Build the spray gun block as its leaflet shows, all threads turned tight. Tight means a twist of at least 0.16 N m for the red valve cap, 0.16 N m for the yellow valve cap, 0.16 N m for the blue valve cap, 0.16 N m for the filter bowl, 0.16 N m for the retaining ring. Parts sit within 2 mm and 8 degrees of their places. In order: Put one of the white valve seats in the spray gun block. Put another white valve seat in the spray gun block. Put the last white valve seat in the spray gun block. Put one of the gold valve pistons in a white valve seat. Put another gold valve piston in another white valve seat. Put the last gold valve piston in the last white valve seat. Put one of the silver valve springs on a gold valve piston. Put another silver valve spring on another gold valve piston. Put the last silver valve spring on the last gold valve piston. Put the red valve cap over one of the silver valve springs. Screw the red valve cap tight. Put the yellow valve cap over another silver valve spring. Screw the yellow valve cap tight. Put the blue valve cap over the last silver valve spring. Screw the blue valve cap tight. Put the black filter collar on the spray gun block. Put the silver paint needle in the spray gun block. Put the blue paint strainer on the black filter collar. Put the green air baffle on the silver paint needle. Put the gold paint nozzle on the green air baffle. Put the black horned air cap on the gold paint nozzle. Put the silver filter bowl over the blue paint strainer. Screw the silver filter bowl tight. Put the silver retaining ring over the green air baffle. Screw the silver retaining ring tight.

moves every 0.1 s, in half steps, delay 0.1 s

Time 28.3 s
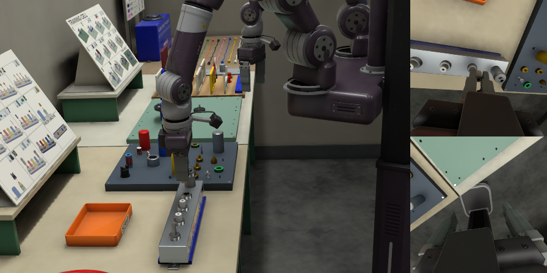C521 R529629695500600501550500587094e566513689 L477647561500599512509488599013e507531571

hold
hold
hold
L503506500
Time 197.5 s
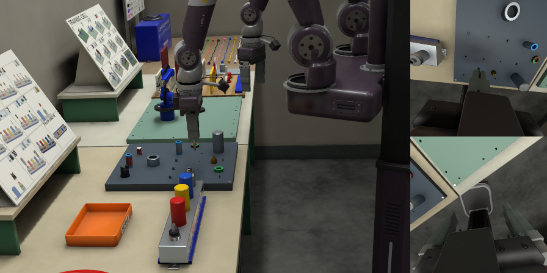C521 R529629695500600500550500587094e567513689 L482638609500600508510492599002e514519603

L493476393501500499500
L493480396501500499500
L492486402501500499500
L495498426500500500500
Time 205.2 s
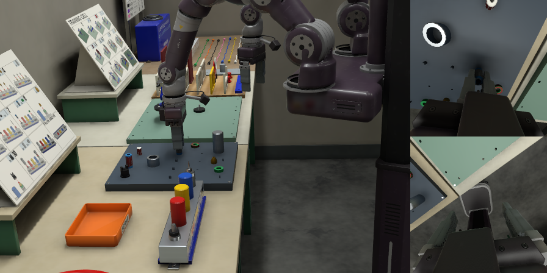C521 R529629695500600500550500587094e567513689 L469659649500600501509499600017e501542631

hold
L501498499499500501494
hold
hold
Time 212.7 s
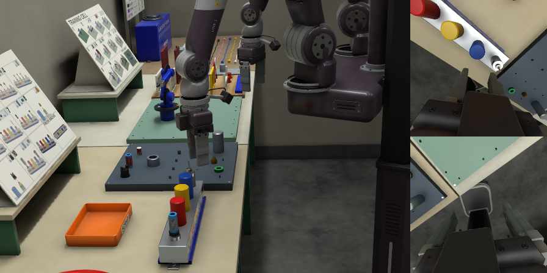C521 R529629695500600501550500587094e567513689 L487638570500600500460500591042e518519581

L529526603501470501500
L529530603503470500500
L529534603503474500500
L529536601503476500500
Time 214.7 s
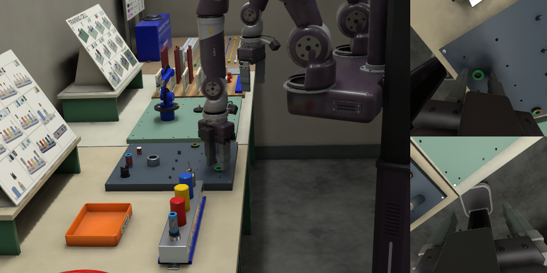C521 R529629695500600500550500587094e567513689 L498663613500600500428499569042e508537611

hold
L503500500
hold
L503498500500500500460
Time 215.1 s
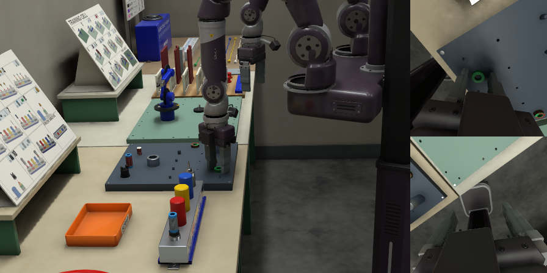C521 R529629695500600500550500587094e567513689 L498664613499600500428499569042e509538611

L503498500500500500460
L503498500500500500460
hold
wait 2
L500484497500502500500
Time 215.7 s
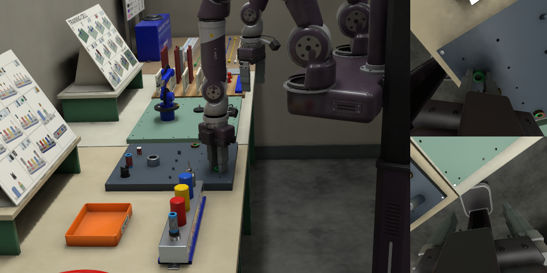C521 R529629695500600500550500587094e567513689 L498664613499600500428499569025e509538611

Re501500499 L498466491500504500500e502468490
Re503500497 L487446471501512501500e500450473
Re503500497 L476434446500522503500e511442455
Re501502499 L467434427500532503500e521448443
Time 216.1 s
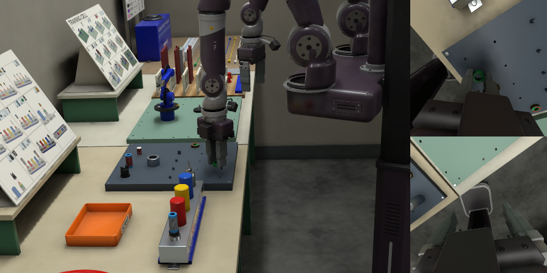C521 R529629695500600500550500587094e567513689 L497657611499600501431499573025e510532608

L466440418501538501500
L465446419508538503500
L464450424517538504500
L463456426515534505500
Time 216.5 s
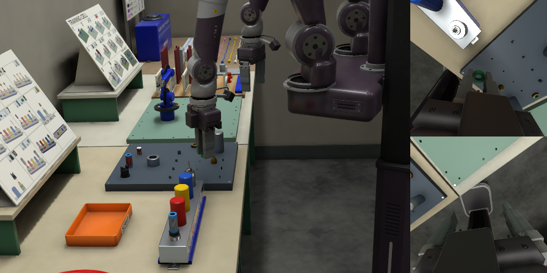C521 R529629695500600500550500587094e567514689 L489644595497600505452494587025e516523595

L462462422511530506500
L468474432505524506500
L478490452503514503500
L491500475500506500500
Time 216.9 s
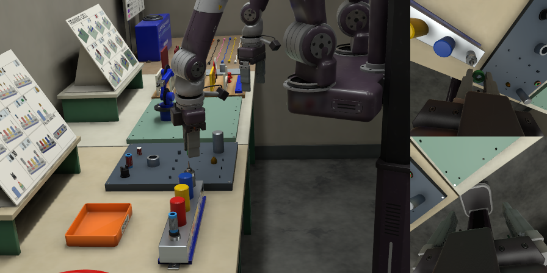C521 R529629695500600500550500587094e567514689 L481637579495599516473484595025e519522584

L498500491499502501500
hold
hold
L503510500
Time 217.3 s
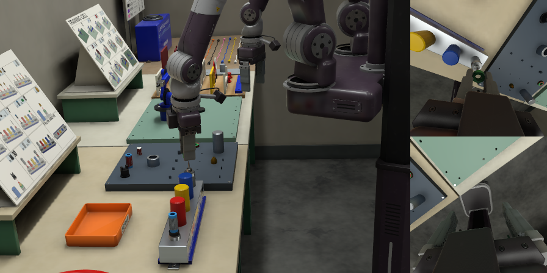C521 R529629695500600500550500587094e567514689 L480637576495599516475484596025e518523582

L503524500
L503532500
L504534502
L503524500
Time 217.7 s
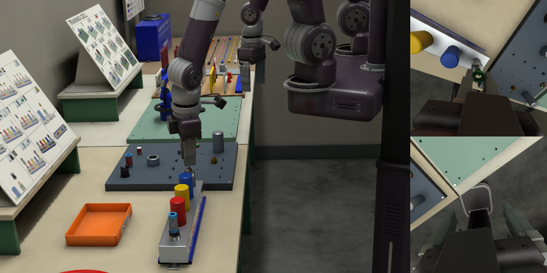C521 R529629695500600501550500587094e567514689 L480641576496599516475484596025e516526581

L504512502
L501502504
L501500507
L501500507497500500500
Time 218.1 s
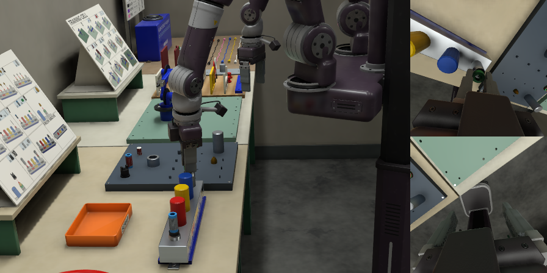C521 R529629695500600501550500587094e567514689 L480645576495599515475484596025e514528581

L501498507493500498500
L501498504489500497500
L501498504486500496500
L503500503483502496500
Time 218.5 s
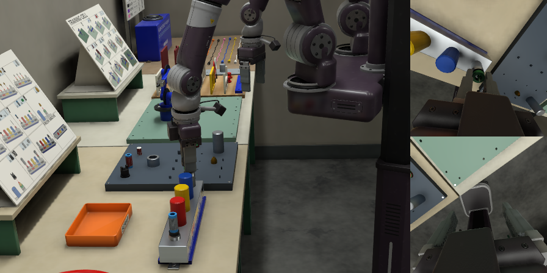C521 R529629695500600501550500587094e567514689 L480645576497599510475490596025e513528583

L503500500486502496500
L503500500493500498500
hold
hold
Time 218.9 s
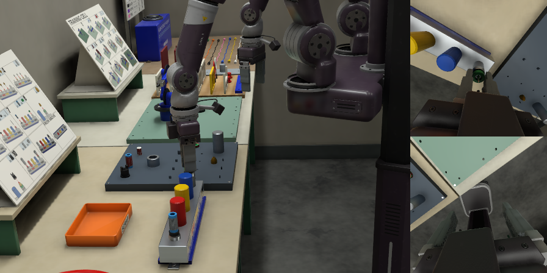C521 R529629695500600501550500587094e567514689 L480646577499600501475499597025e512527586

hold
L503502500
L503506500500500500512
hold
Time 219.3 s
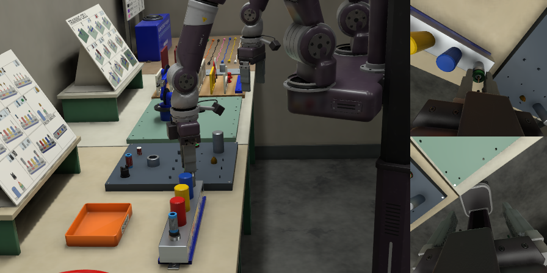C521 R529629695500600501550500587094e567514689 L480647577499600501475499597025e511528586

hold
hold
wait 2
L501484501
L501468501
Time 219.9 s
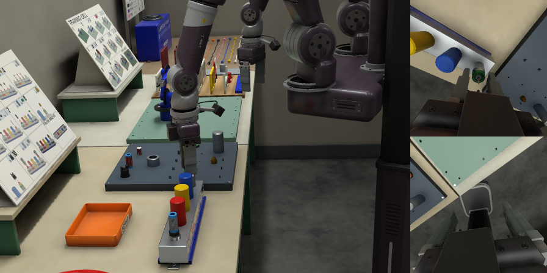C521 R529629695500600501550500587094e567514689 L480647576499600501475499597037e511528585

L504452507
L509446519500504500497
L517460546500508500500
L524482575500512500500
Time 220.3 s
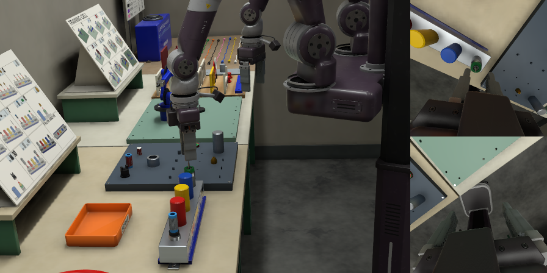C521 R529629695500600501550500587094e567514689 L480637579499600500477499597034e516522588

L529504589500516500500
L529520595501518499500
L530530596501520499500
L532534595501522499500
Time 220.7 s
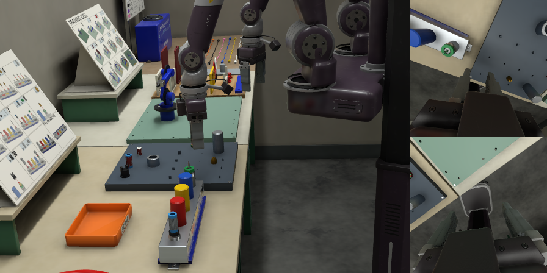C521 R529629695500600501550500587094e567514689 L486639598499600500488500599034e518520598

L532538592503522500500
L529542589503520500500
L530546584503516500500
L526546576503514500500
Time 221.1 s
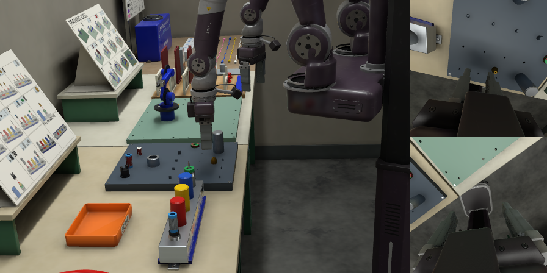C521 R529629695500600501550500587094e567514689 L492648618500600499504501600034e516524610

L518538553503510500500
L511528530
L506514513501502501500
L504504504
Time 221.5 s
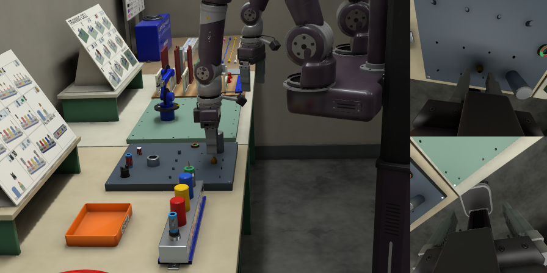C521 R529629696500600500550500587094e567514689 L495655627500600500509500600034e513531619

hold
hold
L503510500501500499500
L503524500
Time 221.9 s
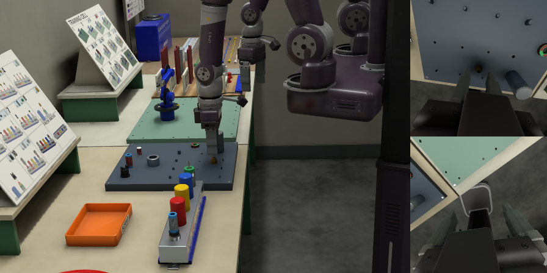C521 R529629695500600500550500587094e567514689 L495656628499600500510500600034e513532620

L503530500
L501530501
L503524500
L503516500
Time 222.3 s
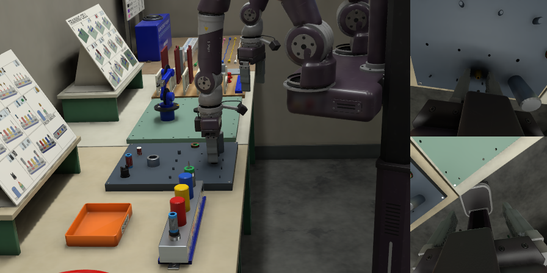C521 R529629695500600500550500587094e567514689 L495662628500600501510499600034e510537621

L504508499
hold
hold
L500498500500500500466
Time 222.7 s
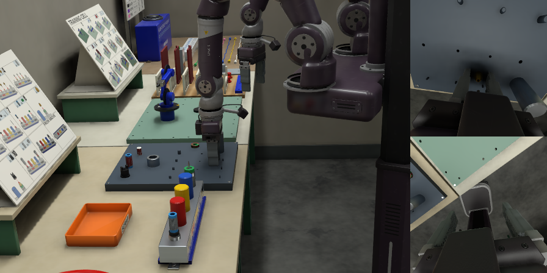C521 R529629695500600500550500587094e567514689 L495664628500600501510499600034e509539622

hold
hold
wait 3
L502484496
L498470489
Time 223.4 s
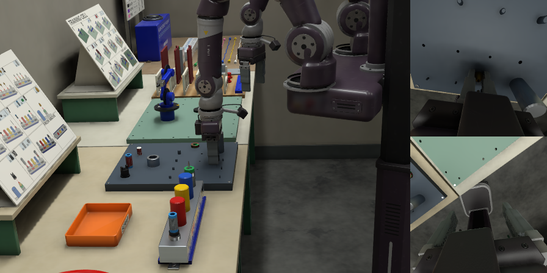C521 R529629695500600500550500587094e567514689 L495664628500600501510499600017e509539622

L492456464
L483448440
L480446421
L475446409
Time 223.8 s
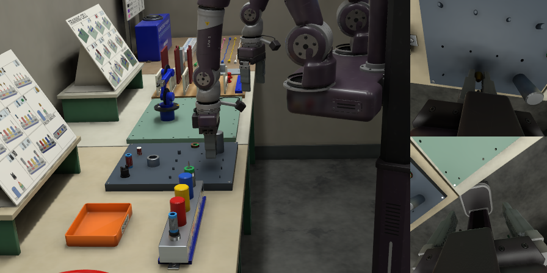C521 R529629696500600500550500587094e567514689 L493656621500600501510499599017e511532615

L474450408
L474452408
L474454405
L472456404
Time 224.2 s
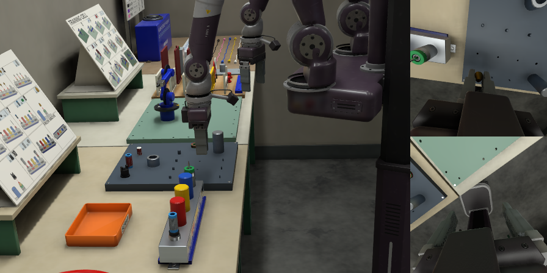C521 R529629695500600500550500587094e567514689 L487645602500600502510498599017e514524601

L474462405
L475470412
L482484433
L488496457
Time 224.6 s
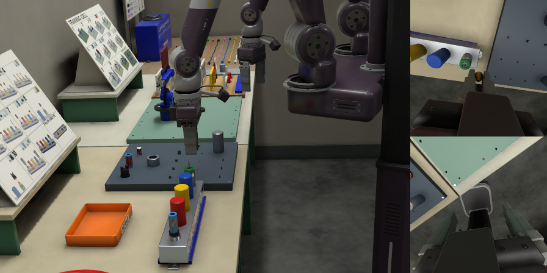C521 R529629695500600500550500587094e567514689 L481637582500600501510499599017e516521590

L495500480
hold
hold
hold
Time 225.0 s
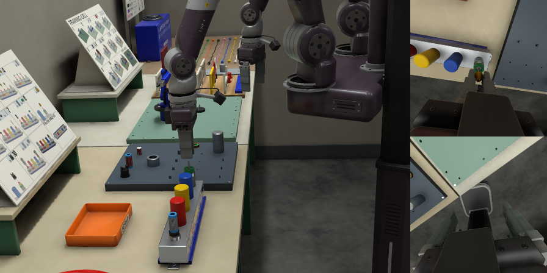C521 R528629695500600501550500587094e567514689 L480637576500600500510500600017e516521587

L504506502
L506514503
L504518502
L504518502
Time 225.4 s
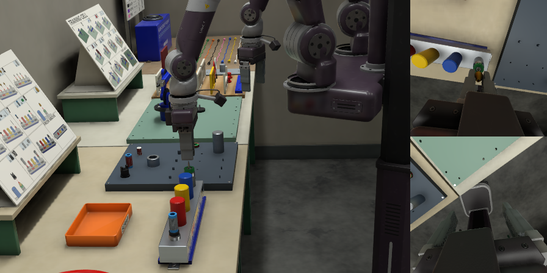C521 R529629695500600501550500587094e567514689 L480639577500600500510500600017e515522587

L503518500
L503516500
L504514502
L503512500
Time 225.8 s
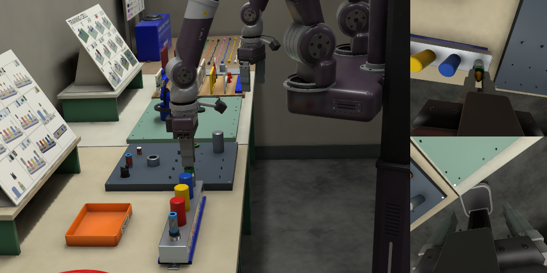C521 R529629695500600501550500587094e567514689 L480643577500600500510500600017e513525586

L501508501
hold
hold
hold
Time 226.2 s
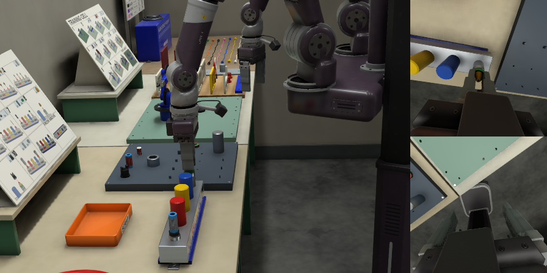C521 R529629695500600501550500587094e567514689 L480645577500600500510500600017e512526586

L503500500
L503500500500500500512
hold
hold
hold
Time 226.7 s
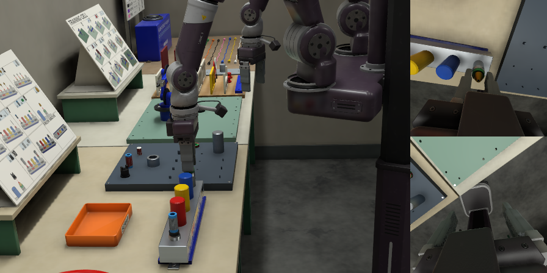C521 R529629695500600501550500587094e567514689 L480645577500600500510500600029e511527586

L503480500
L503464500
L500454503
L492454510
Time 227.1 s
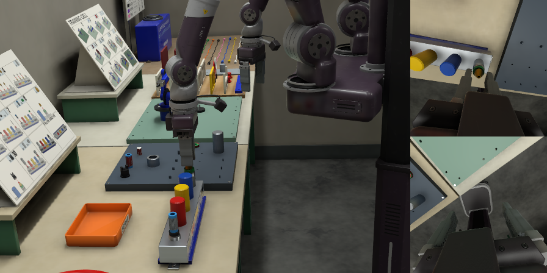C521 R529629695500600501550500587094e567514689 L480641577500600500510500600029e513524586

L466470528500504500500
L441492548500510500510
L423510561500514500500
L416520565500516500500
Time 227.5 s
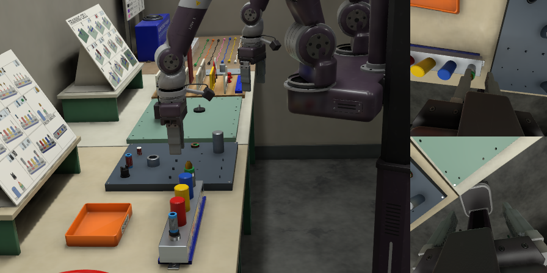C521 R529629695500600501550500587094e567514689 L471636584500600500514500599039e513522590

L416526568501520501500
L417530566501522501500
L417532566501520501500
L417536566500520503500
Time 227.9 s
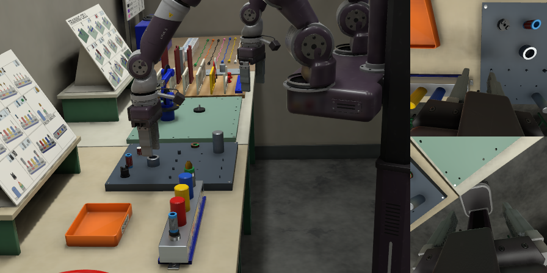C521 R529629695500600501550500587094e567514689 L450643599501600500530500595039e498535600

L420540564501518504500
L429542559503514503500
L450536543501510501500
L470528524500506503500
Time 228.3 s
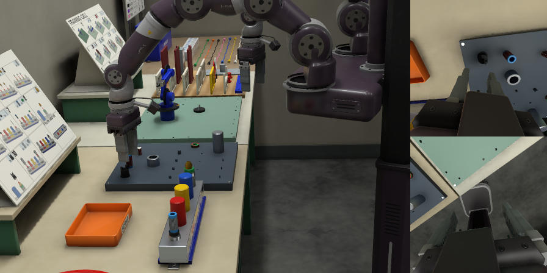C521 R528629695500600501550500587094e567514689 L436650610501600500539499592039e490547605

L488516511
hold
hold
hold
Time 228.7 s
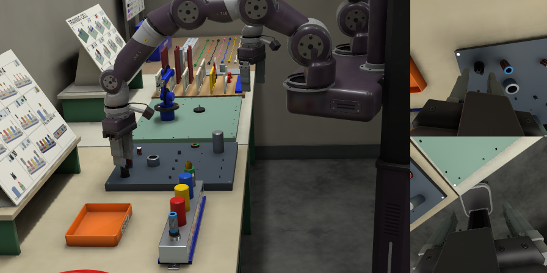C521 R529629695500600501550500587094e567513689 L433653612500600500541500591039e487552607

L500510503
L498524504
L500534503
L503534500
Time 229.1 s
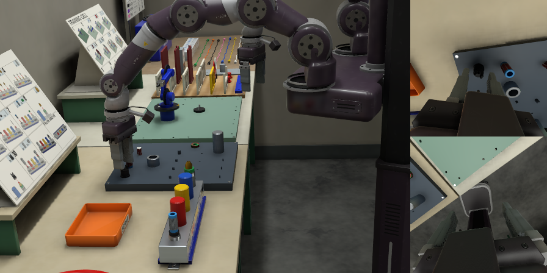C521 R529629695500600501550500587094e567514689 L433657613500600500541500591039e487555607

L504526499
L503516500
hold
hold
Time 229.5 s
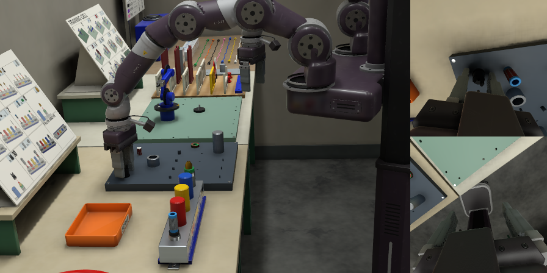C521 R529629695500600501550500587094e567514689 L433663613500600500541500591039e485559607

L503498500
L503498500501500501461
hold
L503496500500500500500
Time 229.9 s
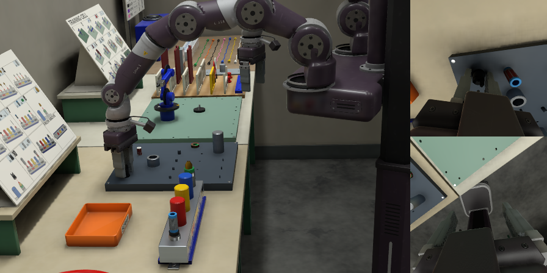C521 R529629695500600501550500587094e567514689 L433663613499600501541500591021e485560607

hold
hold
hold
L507484499
L515466492500496500500
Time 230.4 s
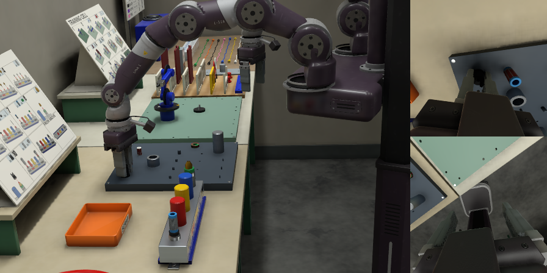C521 R529629695500600501550500587094e567514689 L433662613500600500541500591022e485559607

L537450472503486500500
L560442454504478499500
L577442445506470500500
L582446439506462500500
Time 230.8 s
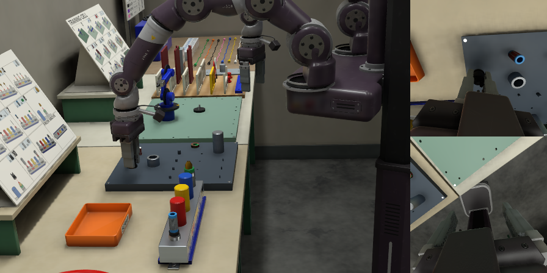C521 R529629695500600500550500587094e567514689 L444651604498600503527497596022e493543601

L587448435506456497500
L587452435507456496500
L587456435507456496500
L587458435507458496500
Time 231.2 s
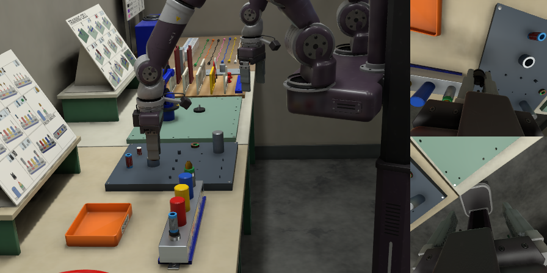C521 R529629695500600500550500587094e567514689 L459642592496600507500493600022e502532594

L588462434507462496500
L582470439504470496500
L565486452503478497500
L541498471502488496500
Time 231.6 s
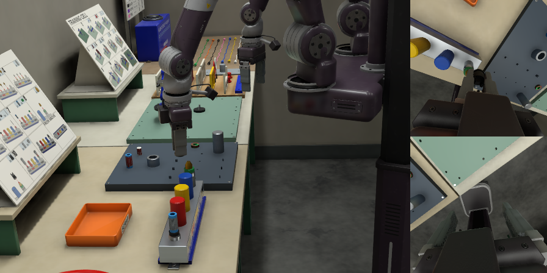C521 R529629695500600500550500587094e567514689 L476635579495599511474488596022e515522586

L521504487500494497500
L507502496
hold
hold
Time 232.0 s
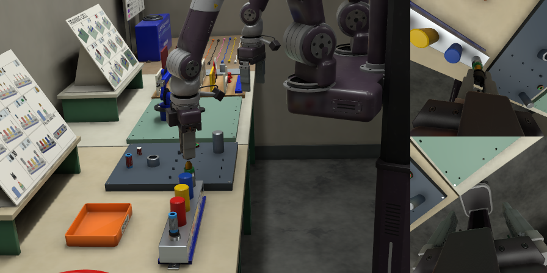C521 R528629695500600501550500587094e567514689 L480636576496599512470488595022e518521583

L504506502
L504516502
L503520503
L501520501
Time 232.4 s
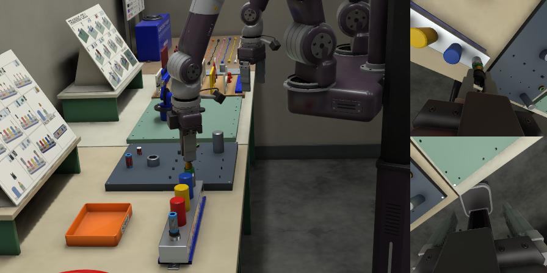C521 R529629695500600501550500587094e567514689 L480638576496599512470488595022e517522583

L503514500
L504508502
L501502504
L501500507
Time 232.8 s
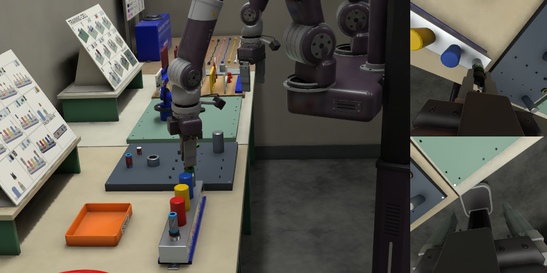C521 R529629695500600501550500587094e567514689 L480642576496599511470488595022e515524582

L501498507497500500500
L501498504496500498500
L501498504492500497500
L503500503489500497500
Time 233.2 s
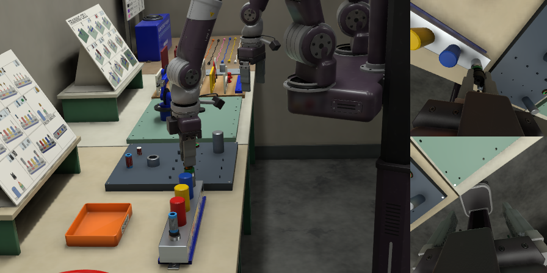C521 R529629695500600501550500587094e567514689 L480642577497600509470490595022e514524583

L503500500489500497500
L503500500489500497500
L503500500
hold
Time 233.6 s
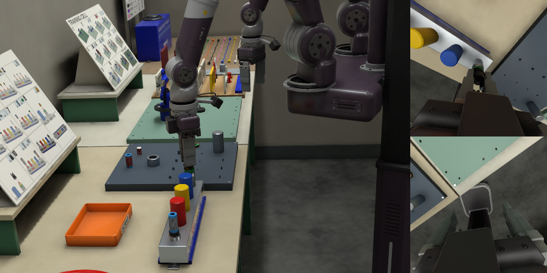C521 R529629695500600501550500587094e567514689 L480642577500600501470499595022e513524586

hold
hold
L501504499
L501508499500500500512
L503506500
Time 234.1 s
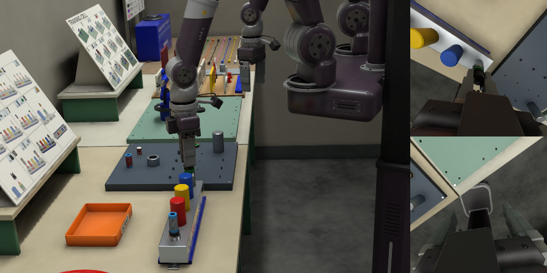C521 R529629695500600501550500587094e567514689 L480643577500600501470499595022e512525586

hold
hold
hold
hold
L503482500
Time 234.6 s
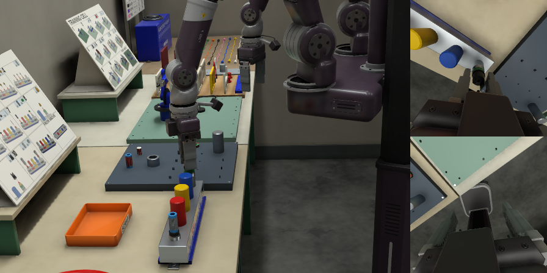C521 R529629695500600501550500587094e567514689 L480644577500600501470499595034e512525586

L503466500
L503452500
L505444506
L510454529499496501500
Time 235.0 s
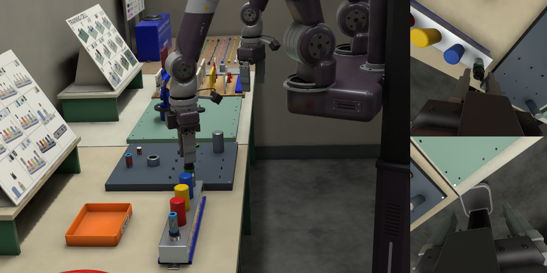C521 R528629695500600501550500587094e567514689 L480638577500600501470499595034e515521587

L517472555500492500515
L523490579500486500500
L525500596500480500500
L529506603501474499500
